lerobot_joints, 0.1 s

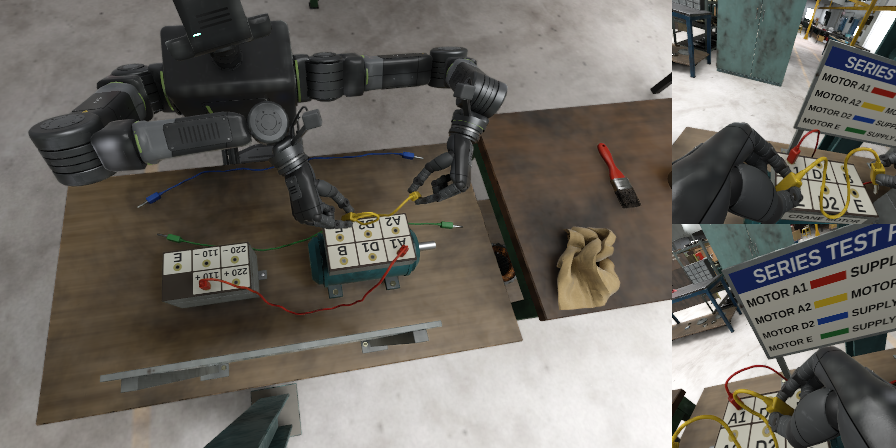R joints 137 3 -88 100 -116 69 -33, 491 208 1051, 22 76 -61, 95 -31 -5, 4, tips 14 32 124, 16 58 126, 7 44 63, -10 42 56, -22 42 51. L joints 138 96 -88 112 112 -64 55, 459 361 1044, 22 -76 -61, -96 -28 0, 4, tips 17 -32 124, 16 -58 126, 7 -45 63, -11 -43 56, -22 -42 51. Torso joints 127. Base. Camera 721 114 1647, -34 11 -93, 15 99 6
{"right_j1.pos": 136.6, "right_j2.pos": 3.4, "right_j3.pos": -88.3, "right_j4.pos": 99.7, "right_j5.pos": -115.7, "right_j6.pos": 68.9, "right_j7.pos": -33.3, "right_grip.pos": 4, "right_thumb_x.pos": 14.5, "right_thumb_y.pos": 32.5, "right_thumb_z.pos": 124.3, "right_index_x.pos": 15.7, "right_index_y.pos": 57.7, "right_index_z.pos": 125.8, "right_middle_x.pos": 6.9, "right_middle_y.pos": 44.4, "right_middle_z.pos": 62.9, "right_ring_x.pos": -10.4, "right_ring_y.pos": 42.0, "right_ring_z.pos": 56.4, "right_little_x.pos": -21.9, "right_little_y.pos": 41.7, "right_little_z.pos": 51.3, "left_j1.pos": 138.4, "left_j2.pos": 95.9, "left_j3.pos": -88.2, "left_j4.pos": 112.1, "left_j5.pos": 111.6, "left_j6.pos": -63.9, "left_j7.pos": 55.2, "left_grip.pos": 4, "left_thumb_x.pos": 17.1, "left_thumb_y.pos": -32.3, "left_thumb_z.pos": 124.5, "left_index_x.pos": 15.7, "left_index_y.pos": -57.6, "left_index_z.pos": 125.8, "left_middle_x.pos": 6.7, "left_middle_y.pos": -44.7, "left_middle_z.pos": 62.7, "left_ring_x.pos": -10.5, "left_ring_y.pos": -43.2, "left_ring_z.pos": 55.7, "left_little_x.pos": -22.2, "left_little_y.pos": -42.3, "left_little_z.pos": 51.0, "t1.pos": 127.0, "forward.pos": 0.0, "left.pos": 0.0, "turn_left.pos": 0.0}

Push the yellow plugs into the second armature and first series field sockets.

{"right_j1.pos": 129.9, "right_j2.pos": 0.9, "right_j3.pos": -90.4, "right_j4.pos": 93.3, "right_j5.pos": -130.7, "right_j6.pos": 58.8, "right_j7.pos": -27.8, "right_grip.pos": 0, "right_thumb_x.pos": 16.6, "right_thumb_y.pos": 50.9, "right_thumb_z.pos": 118.3, "right_index_x.pos": 18.8, "right_index_y.pos": 38.8, "right_index_z.pos": 118.4, "right_middle_x.pos": 6.9, "right_middle_y.pos": 44.5, "right_middle_z.pos": 62.9, "right_ring_x.pos": -10.6, "right_ring_y.pos": 42.2, "right_ring_z.pos": 56.2, "right_little_x.pos": -21.2, "right_little_y.pos": 41.0, "right_little_z.pos": 51.2, "left_j1.pos": 135.4, "left_j2.pos": 93.9, "left_j3.pos": -91.3, "left_j4.pos": 112.9, "left_j5.pos": 114.2, "left_j6.pos": -50.1, "left_j7.pos": 59.5, "left_grip.pos": 0, "left_thumb_x.pos": 19.7, "left_thumb_y.pos": -51.7, "left_thumb_z.pos": 117.8, "left_index_x.pos": 19.5, "left_index_y.pos": -37.7, "left_index_z.pos": 117.4, "left_middle_x.pos": 6.7, "left_middle_y.pos": -44.8, "left_middle_z.pos": 62.7, "left_ring_x.pos": -10.7, "left_ring_y.pos": -43.5, "left_ring_z.pos": 55.4, "left_little_x.pos": -21.8, "left_little_y.pos": -42.3, "left_little_z.pos": 51.1, "t1.pos": 127.0, "forward.pos": 0.0, "left.pos": 0.1, "turn_left.pos": 0.0}
